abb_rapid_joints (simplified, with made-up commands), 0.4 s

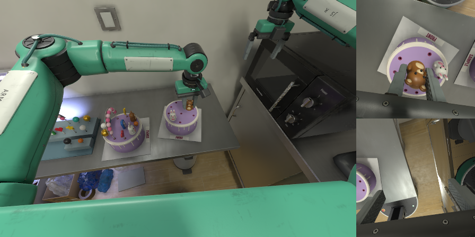R joints 103 51 -88 81 -83 103 -149, 653 -381 348, 0 1 -100, 0 -100 -1, 110. L joints 97 8 -96 93 96 -84 94, 526 -82 206, 0 1 -100, -16 99 1, 31. Torso joints 669. Base. Camera 131 -8 632, 61 -4 -79, -7 -100 0
T_ROB_R: MoveAbsJ [103.3,51.0,-87.8,81.2,-83.2,103.4,-148.8], v10, fine, tool0;
T_ROB_R: g_MoveTo 110.0;
T_ROB_L: MoveAbsJ [96.7,7.7,-96.5,93.1,96.1,-84.4,93.8], v10, fine, tool0;
T_ROB_L: g_MoveTo 30.6;
Set_torso [668.5];
Set_base [0.0,0.0,0.0];

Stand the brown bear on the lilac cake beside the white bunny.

T_ROB_R: MoveAbsJ [103.5,51.0,-87.8,81.1,-83.1,103.6,-148.8], v10, fine, tool0;
T_ROB_L: MoveAbsJ [91.9,6.4,-101.0,91.9,90.8,-79.5,94.5], v200, fine, tool0;
T_ROB_L: g_MoveTo 27.5;
Set_torso [665.8];
Set_base [0.0,-0.1,0.0];
